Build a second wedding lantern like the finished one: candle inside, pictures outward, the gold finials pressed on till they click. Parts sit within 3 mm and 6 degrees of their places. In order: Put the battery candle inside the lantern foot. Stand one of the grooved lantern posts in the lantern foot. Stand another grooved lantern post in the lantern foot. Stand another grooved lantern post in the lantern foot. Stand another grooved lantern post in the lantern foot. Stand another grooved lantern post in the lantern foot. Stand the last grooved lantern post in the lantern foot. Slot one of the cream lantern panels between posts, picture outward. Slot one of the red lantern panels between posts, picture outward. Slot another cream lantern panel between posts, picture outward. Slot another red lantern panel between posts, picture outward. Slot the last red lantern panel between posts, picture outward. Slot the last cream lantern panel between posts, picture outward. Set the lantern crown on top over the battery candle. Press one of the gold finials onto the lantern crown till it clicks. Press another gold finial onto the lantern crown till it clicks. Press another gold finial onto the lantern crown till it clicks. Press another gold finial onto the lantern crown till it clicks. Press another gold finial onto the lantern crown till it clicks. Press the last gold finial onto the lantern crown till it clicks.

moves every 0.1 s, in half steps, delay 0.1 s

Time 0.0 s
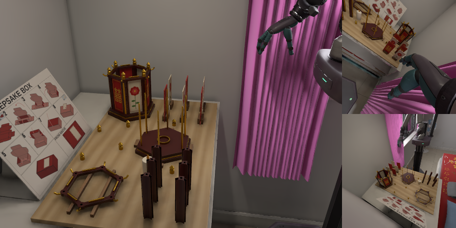C528 R601593551500600500401500513096t515488623i521606624m504606625r487607622l472604602e638467507

hold
R500494500
R500480500e499482498
R500462500e501464497
R502444499e499448494
R502436499e500442491
R502438499e499442494
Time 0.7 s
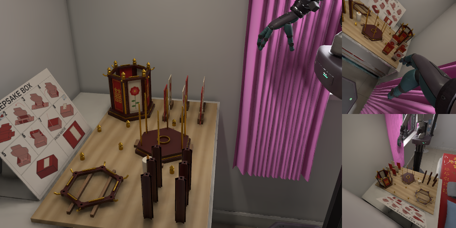C528 R601588551500600500401500513096t515488623i521606624m504606625r487607622l472604602e638462506

R500446500e501444502
R500460500e500452515
hold
hold
hold
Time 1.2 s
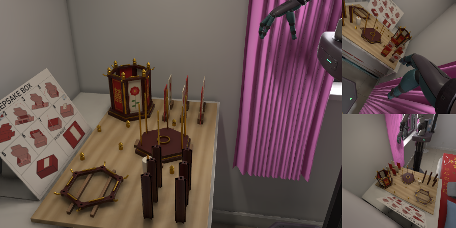C528 R601578551500600500401500513096t515488623i521606624m504606625r487607622l472604602e638452507

hold
hold
B505505500
B515514500
B526525500
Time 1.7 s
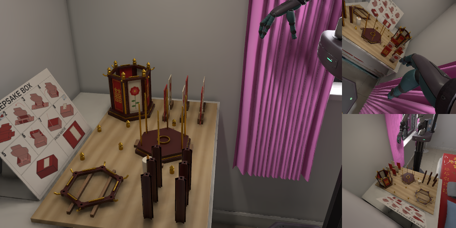C528 R601578551500600500401500513096t515488623i521606624m504606625r487607622l472604602e638451506

B535533500
B540537501
B540537501
B534532500
B525524500
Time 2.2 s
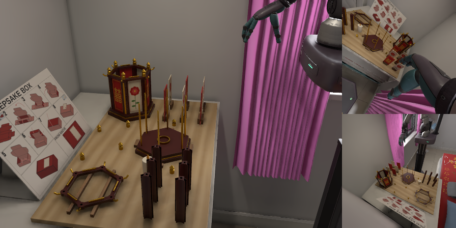C528 R580578536500600500401500512096t515488623i521606624m504606625r487607622l472604602e618451492

B513513500
hold
hold
hold
hold
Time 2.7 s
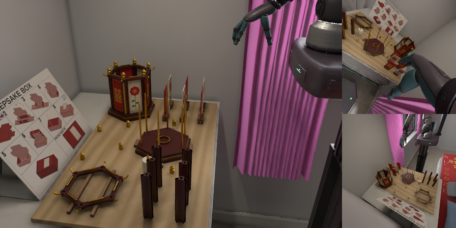C528 R572578530500600500401500513096t515488623i521606624m504606625r487607622l472604602e610451486

hold
hold
hold
hold
hold
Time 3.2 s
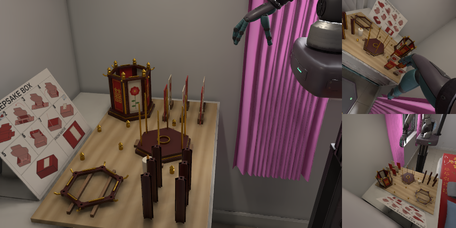C528 R573578530500600500401500512096t515488623i521606624m504606625r487607622l472604602e610451486

Ri499500500m500493500r500499500
Ri497500500m500467494r500480501l501492504
Ri495500500m501444473r501448487l503463506
Ri495500500m502448456r502436457l507439486
Rm501470460r502456447l507444457
Rr502484459l505472452
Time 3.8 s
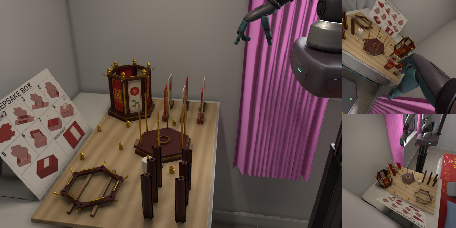C528 R573578531500600500401500513080t515488623i517605624m505561611r488570618l473582609e610451486

Rm501498492r501498485l501496470
Rm501499494r500500498l500501493
Rr500500498l500500498
Rm500500497r500501497l500500498
Rl500500498
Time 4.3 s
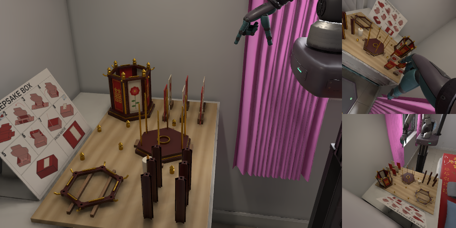C528 R573578531500600500401500513072t515488623i515605624m506543575r490540569l479539562e610451486

Rr500500498
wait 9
R497500499
R496500500
R489500500500498500500
R481502502498498501500
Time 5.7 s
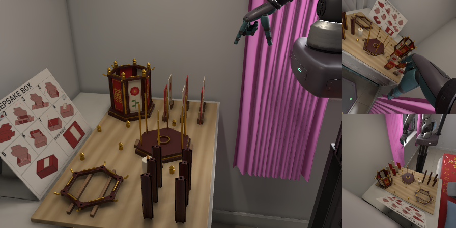C528 R572578530500600500401500512072t515488623i515605624m506543574r490540566l479539560e610451486

R472502501498496501500
R463504501499496503500e480504515
R456504500499496503500e473506514
R448506497497496503500e468506516
R441506495496494502500e466508517
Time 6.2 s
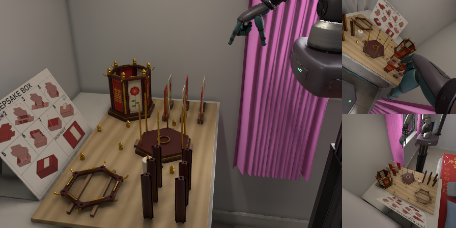C528 R566579531499600499401499510072t515488623i515605624m506543574r490540566l479539560e607452489

R433508492496492502500e462508519
R427510488496492502500e457510517
R419510485496492502500e452512515
R414512479496492502500e446512511
R409512472496490502500e440514507
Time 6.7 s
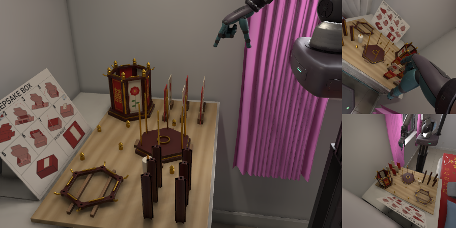C528 R552580529498600496400498505072t515488623i515605624m506543574r490540566l479539560e599454492

R406516465498490501500e433514501
R402516460498488501500e428516495
R400518452497488499500e425518487
R399518444497488499500e423520479
R399520435499488498500e424520470
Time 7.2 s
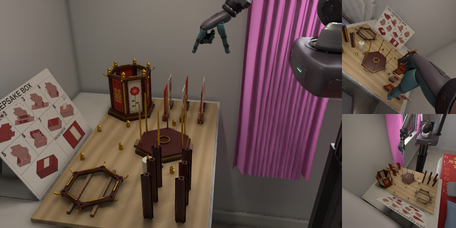C528 R535583523498600494400498498072t515488623i515605624m506543574r490540566l479539560e585457492

R401520428500486500500e424520461
R404520420502486499500e425522454
R407518412502486499500e429522444
R411518408502486499500e433522438
R417518401503486501500e439524431
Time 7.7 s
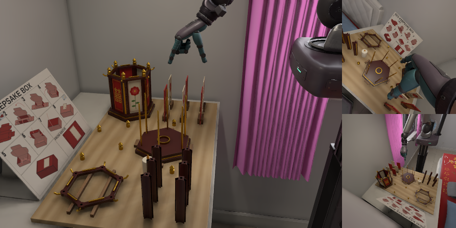C528 R514588509501600493401500489072t515488623i515605624m506543574r490540566l479539560e570462484

R421516399503486501500e444524426
R429516398503486503500e451524423
R435514397503486503500e458524420
R443514396503486503500e465522421
R449512398503488503500e472522423
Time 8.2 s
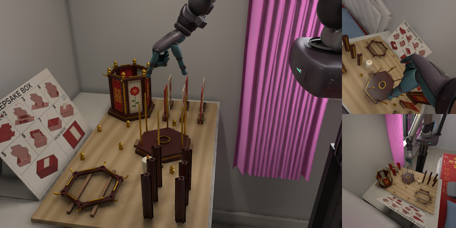C528 R495592487501600495402500478072t515488623i515605624m506543574r490540566l479539560e558466469

R455510404503488503500e478520425
R462508409503488503500e484520428
R469506415503488503500e489518435
R475506424503490503500e493516440
R482504434502492504500e496514447
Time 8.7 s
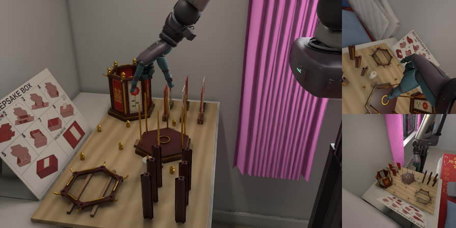C528 R485594467500600498405499469072t515488623i515605624m506543574r490540566l479539560e554470454

R486504443501494502500e499512457
R491502454501494502500e500510465
R494500467e500508476
R498500481
hold
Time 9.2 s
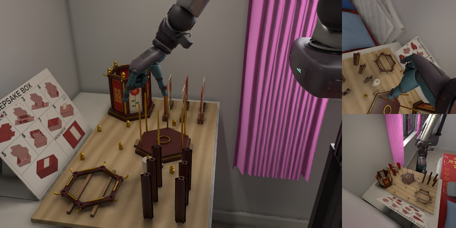C528 R482595455499600499407499465072t515488623i515605624m506543574r490540566l479539560e554473445

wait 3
R503498501
hold
R505496502
hold
hold
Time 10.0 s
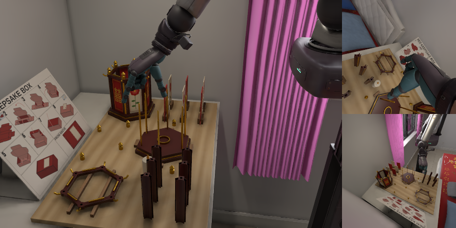C528 R482595454499600499407499464072t515488623i515605624m506543574r490540566l479539560e554473445

R503498503
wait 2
R503502503t500506502i500488502
R503512503t500512502i500483502
R503538501t500511501i500484501
R503570501t500511500i500489500
R501606502t500509499i500496500e434582474
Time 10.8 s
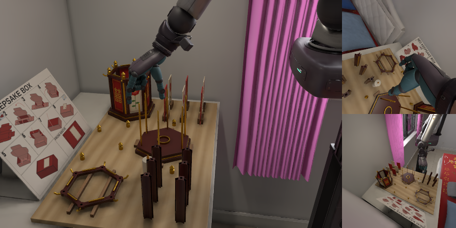C528 R482597454499600499407499464054t515498625i515590626m506543574r490540566l479539560e553474444

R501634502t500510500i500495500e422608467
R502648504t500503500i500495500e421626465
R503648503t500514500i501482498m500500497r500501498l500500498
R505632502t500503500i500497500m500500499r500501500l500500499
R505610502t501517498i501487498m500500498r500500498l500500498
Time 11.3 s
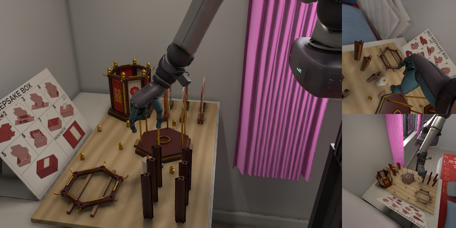C528 R482623454499600499407499464037t515509625i515579625m506543574r490540566l479539560e538495439

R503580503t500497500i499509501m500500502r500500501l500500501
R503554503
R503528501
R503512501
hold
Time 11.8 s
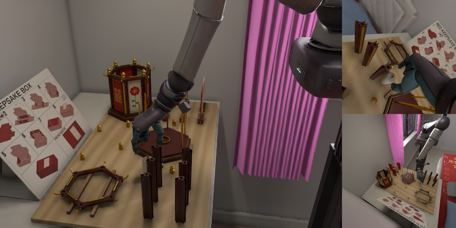C528 R482640454499600499407499464035t515512625i515581626m506543574r490540566l478539559e532510437

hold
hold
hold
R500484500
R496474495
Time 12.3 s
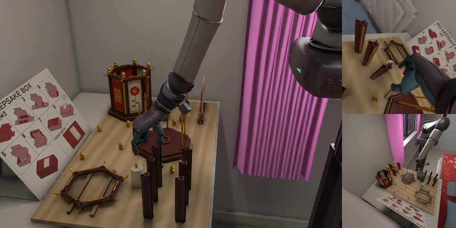C528 R482641454499600499407499464036t515512625i515582626m506543575r490541566l478539560e532511437

R490476487e509484492
R485490480
R486508482
R492520491
R499520498
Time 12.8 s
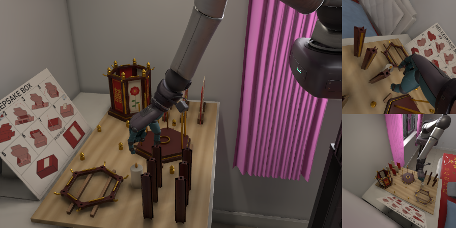C528 R480638451499600499407499464036t515511625i515582626m506543575r490541566l478539560e533509436

hold
hold
R503500501
hold
hold
R501484502500498500500
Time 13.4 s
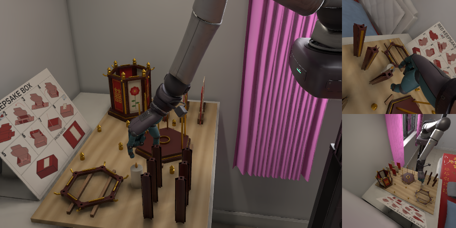C528 R479641451499600499407499464036t515511625i515582626m506543575r490541566l478539560e532511436

R500468500500494500500
R494448492500478500500
R490438482500460500500
R482452473500440500500e499476529
R477478468500430500500e488510523
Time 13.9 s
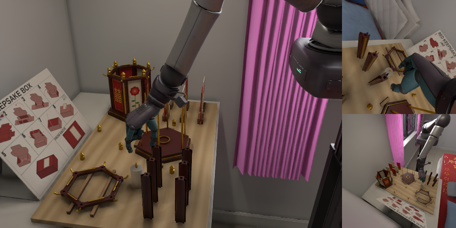C528 R478633449499600499413499451036t515511625i515582626m506543575r490541566l478539560e533505438

R480518474500436500500
R485548480500450500500
R493556490498470501500
R499546494498484501500
R502526499
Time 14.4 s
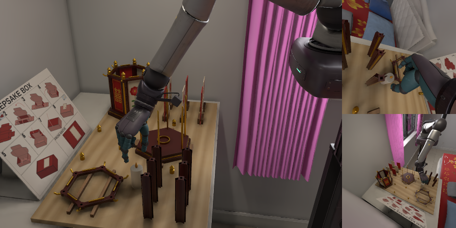C528 R474637444499600499435499424036t515511625i515582626m506543575r490541566l478539560e530512442

hold
hold
hold
hold
R503512501
R503528501
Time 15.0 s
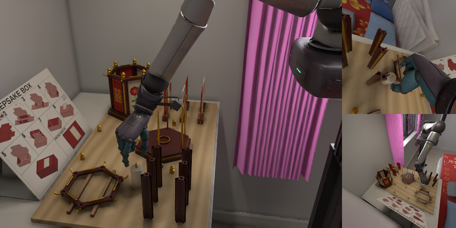C528 R474641444499600499438498422036t515511625i515582626m506543575r490541566l478539560e529515443

R503548503
R502558504
R503556503
R503546501
R503526501
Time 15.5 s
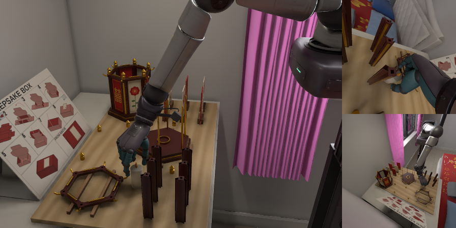C528 R474651444499600499438498422036t515511625i515582626m506543575r490541566l478539560e527523444

R503512501
hold
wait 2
Rt500506500i500496500
hold
Rt500506500i500495500
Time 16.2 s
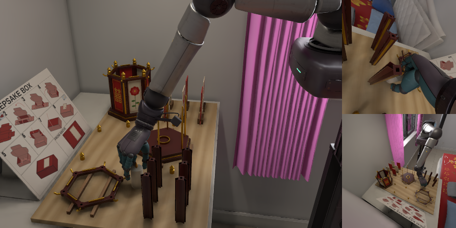C528 R474654444499600499438498422035t515512625i515581626m506543575r490541566l478539560e526526445

Rt500504500i500495500
Rt500504500i500494500
Rt500504500i500494500
Rt500504500i500493500
Rt500505500i500493500
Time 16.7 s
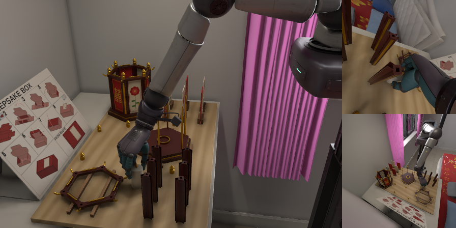C528 R474654444499600499438498422024t515520625i515573626m506543575r490541566l478539560e526526445

Rt500501500i500498500
Rt500505499i501495499m500500499
Rt500509498i501491498m500500497r500500497l501500498
Ri501490498
R503490501t500511498i501489498m500500497r500500497l501501497
